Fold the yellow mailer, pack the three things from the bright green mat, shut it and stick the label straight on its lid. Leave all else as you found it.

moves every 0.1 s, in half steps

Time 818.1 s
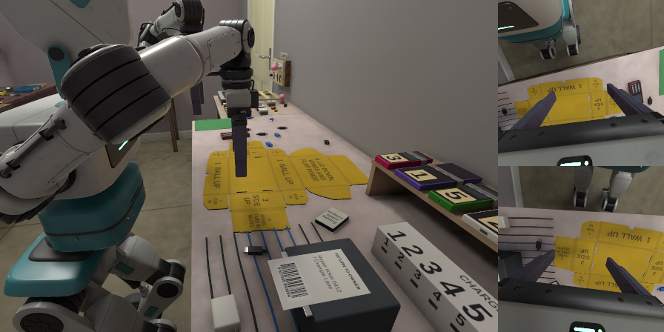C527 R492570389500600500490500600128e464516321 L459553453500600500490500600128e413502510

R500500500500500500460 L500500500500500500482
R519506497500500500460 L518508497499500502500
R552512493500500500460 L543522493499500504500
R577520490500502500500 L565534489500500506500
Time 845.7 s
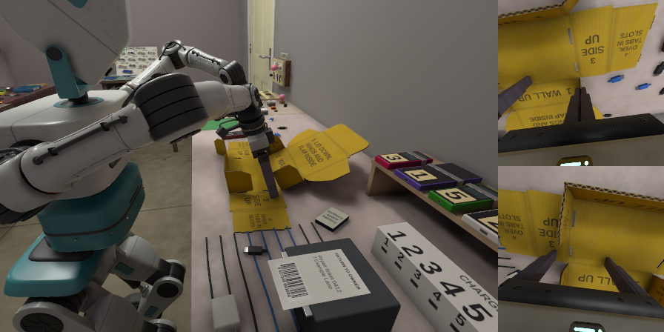C527 R514601413527596503491500600120e472525342 L515588465548588505491499600002e431517512

L475514499502502476500e469524539
L473522499501502482500e475524532
L468532497500500494500
L464540496
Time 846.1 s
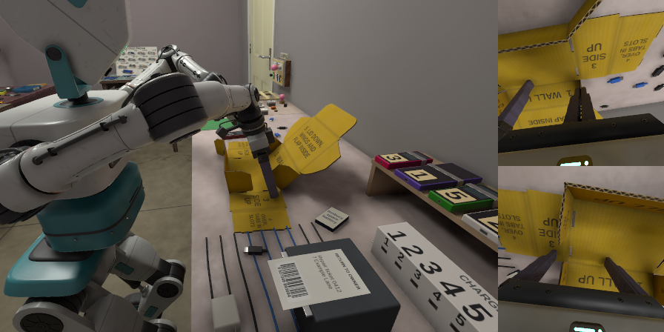C527 R514601413527596503491500600120e472525342 L510589464563578506491500600003e425521519

L464548496
L466554497e503526513
L469558498499502512505e504534516
L475556499e503526511
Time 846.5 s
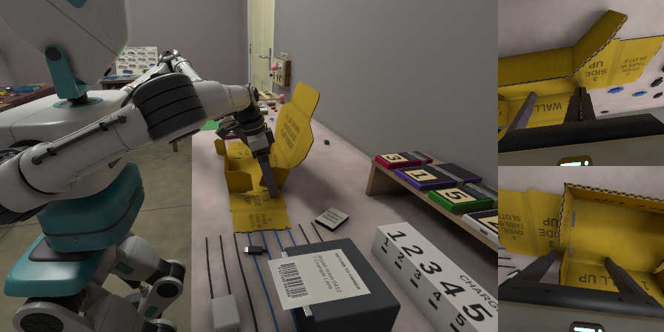C527 R514601413528596503491500600120e472525342 L504595464562578506491500600003e424526522

L484544500499502510500
hold
hold
hold
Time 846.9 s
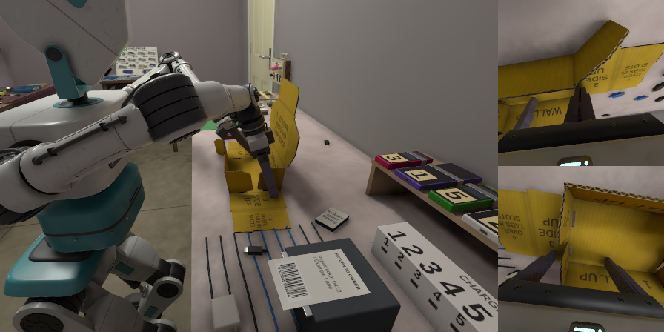C527 R514601413527596503491500600120e472525342 L503598464561579505492500600003e424527523

hold
L500518500500500508505
hold
hold
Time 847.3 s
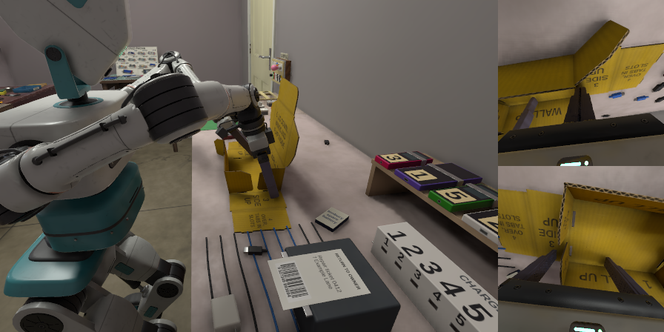C527 R514601413527596503491500600120e472525342 L502598464561579506491500600002e425527523

R497512495499502504460 L500524500498502506490
R495476488499502504460e491480489 L500528500
R489436478499502502460e482462476 L499534502
R486406469e477454465 L499538502
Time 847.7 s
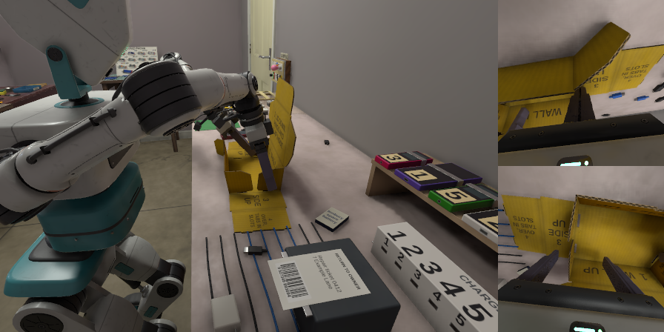C527 R512591410527596502492500600100e470521339 L502599464562578505492500600002e424528523

R483412456499500502460e475458454 L500536500499500510500
R485428442499500502460e474466443
R484462421499500502460e475482425
R485494405499500504500e477500411
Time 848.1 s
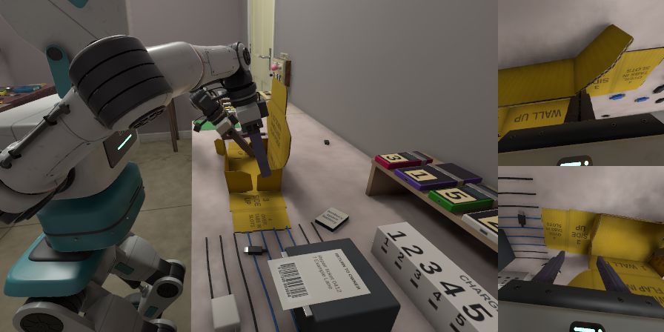C527 R508578395526597502492500600068e464514326 L502600464562578505491500600002e425528523

R492522400499500512500e486518415 L502528501
R502540403497500520500e494532430
R507552407496498528500e500540446
R510556411496498530500
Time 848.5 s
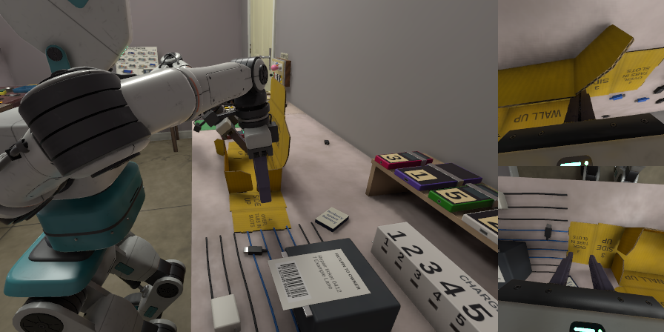C527 R507587373510599502491499600041e462520309 L502600464562578505491500600002e425528523

R510558432498500524500
R508556457498500516500
R505536481
R504512495
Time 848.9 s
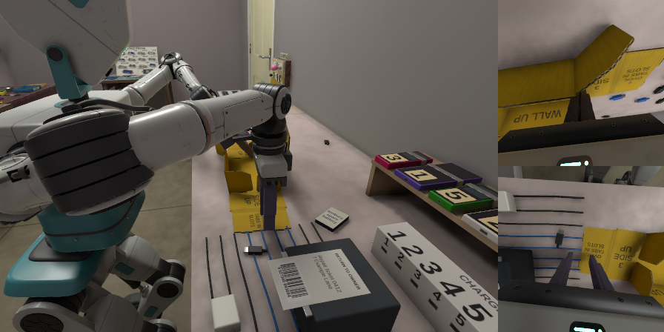C527 R508595364500600501490499600041e463527304 L502600464562578505491500600002e425528523

hold
hold
hold
R504502501499500502500
R504504499499500502460
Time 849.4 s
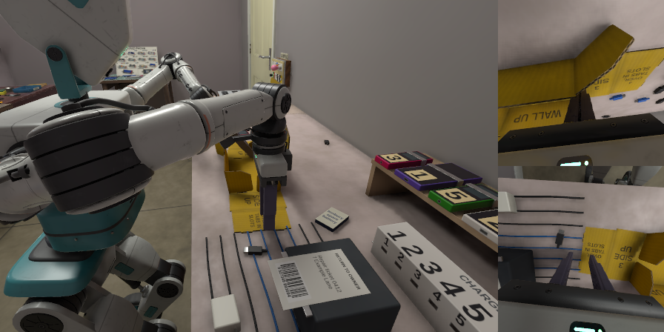C527 R508595364500600500490500600041e463527304 L502600464562578505491500600002e425528523

R505510491
R504514485
R502514484
R502514486
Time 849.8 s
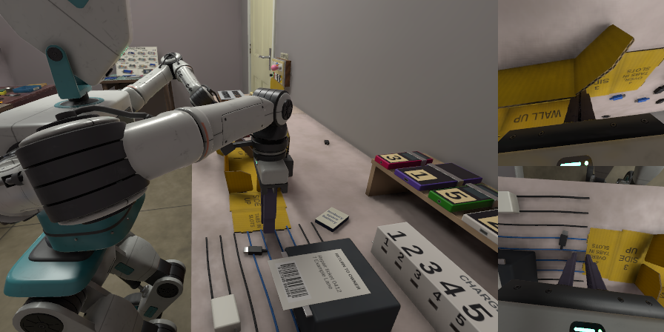C527 R508597361500600500490500600011e463528302 L502600464562578505491500600002e425528523

R503518488
R504522495
R502526501
R503524505
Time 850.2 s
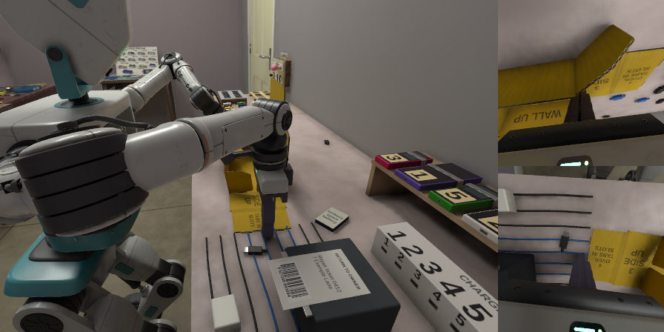C527 R508602360500600500491500600000e463530301 L502600464562578505491500600002e425528523

R503518511
R501512519
R501512527e508494517
R501512527502500501500
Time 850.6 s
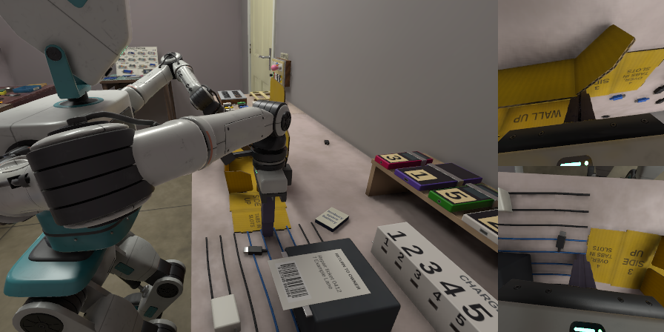C527 R508603362500600499491501600000e464530303 L502600464562578506491500600002e425528523

R501512521
R501502519
R501482521
R499464525
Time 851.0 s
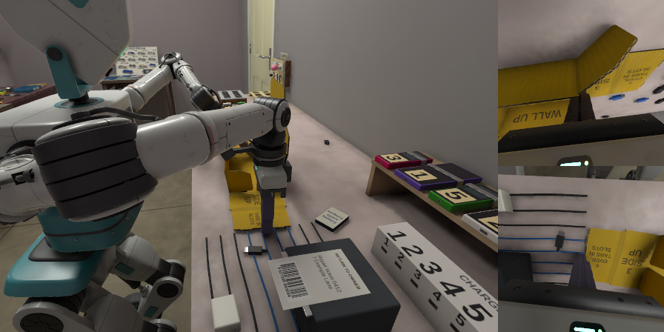C527 R508600363500600498491502600000e464529304 L503600464562579506490500600002e425528523

R501454527
R501458534
R499464541
R499472549
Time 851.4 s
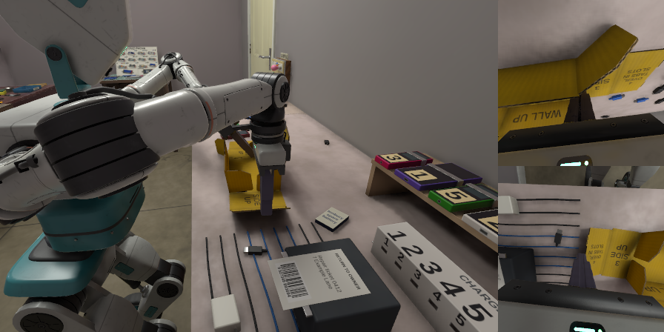C527 R508590368500600498492502600000e464525308 L503600464562578506490500600002e425528523

R498480553
R500492546
R500506529
hold
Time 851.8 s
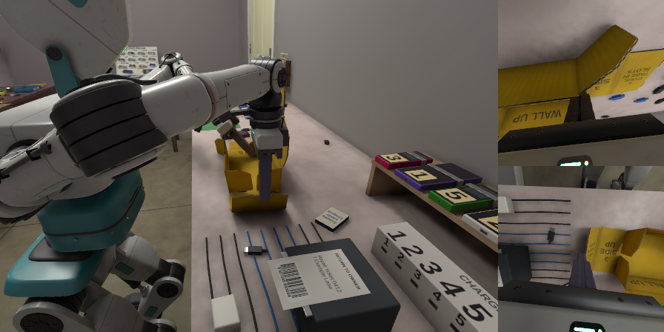C527 R507586374500600499491501600000e465523312 L503600464562578506490500600002e425528523

hold
hold
hold
hold
R501502502500500500540
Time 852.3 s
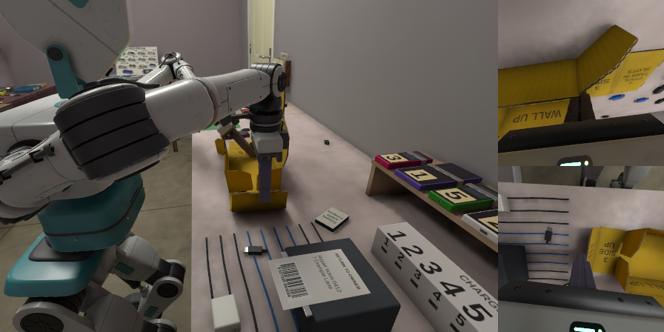C527 R507588374500600500491500600000e466523312 L503600464562578506490500600002e425528523

R501502502500500500540
R502502501500500500540
R502502501499500502540
R504502501499500502535
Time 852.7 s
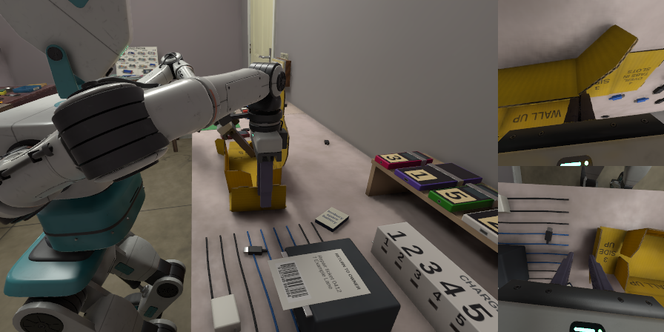C527 R507588374500600500491500600046e465523312 L503600464562578506490500600002e425528523

hold
hold
R503494513
R501480527
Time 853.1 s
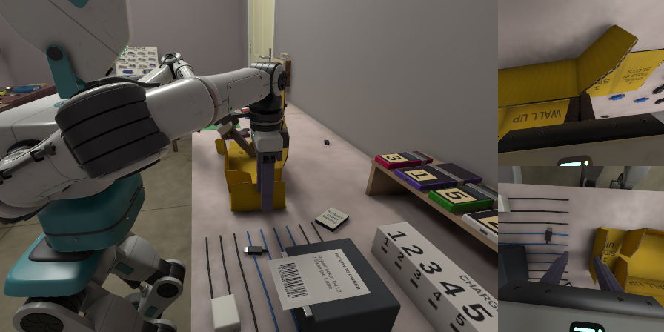C527 R507587375500600500491500600062e466523313 L503600464562578506490500600002e425528523

R501474535e500480529
R500476537
R499480541
R499482543
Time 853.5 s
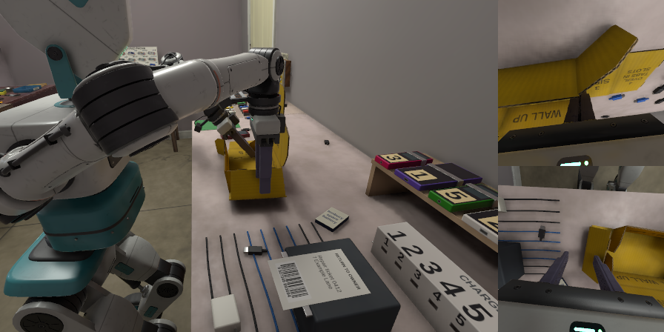C527 R506581383500600499491501600062e467520321 L503600464562578506490500600002e425528523

R498486545
R498492545
R498498545
R497504547
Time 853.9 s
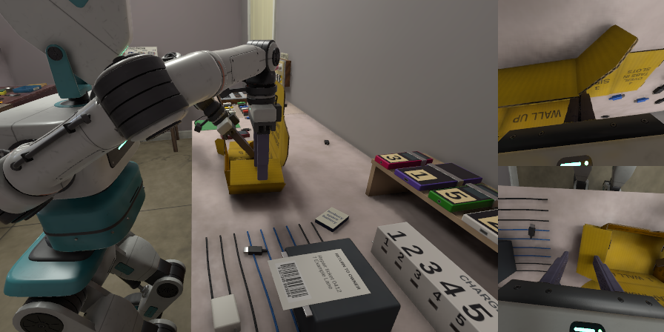C527 R505579393500600499491501600062e468518329 L503600464562578506490500600002e425528523

R497508547
R498512545
R499516543e501500535
R499520541
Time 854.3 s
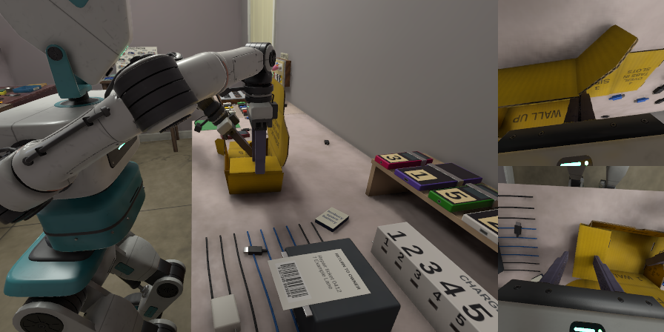C527 R504581403500600500491500600062e469519338 L503600464562578506490500600002e425528523

R500528531
R502536515
R504540495
R505540481
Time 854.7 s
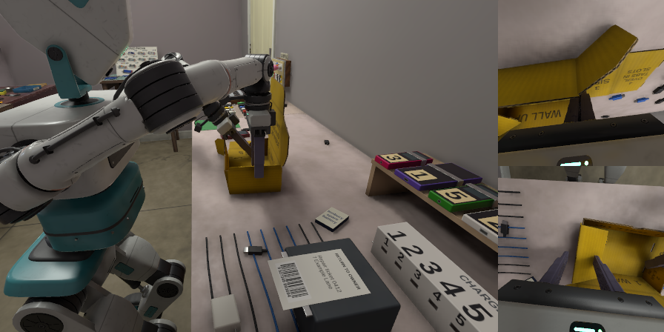C527 R504587407500600500491500600062e470521340 L503600464562578506491500600002e425528523

R505528483
R502514492
R503506497500500500500
hold
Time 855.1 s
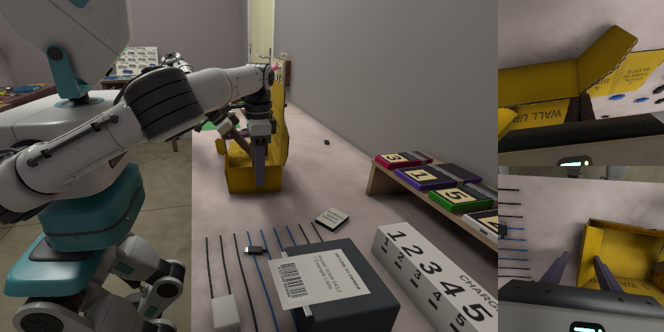C527 R504591405500600500491500600063e471523337 L503600464562578506491500600002e425528523

R502502501
R502502501500500500460
R502506501500500500460
R502510501498500501460
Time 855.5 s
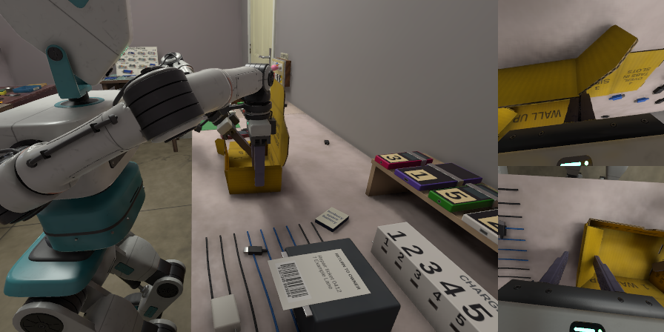C527 R504591405500600501491499600062e471523337 L503600464562578506491500600002e425528523

hold
R503506497498500499460
R505504491498500499466
R505506491
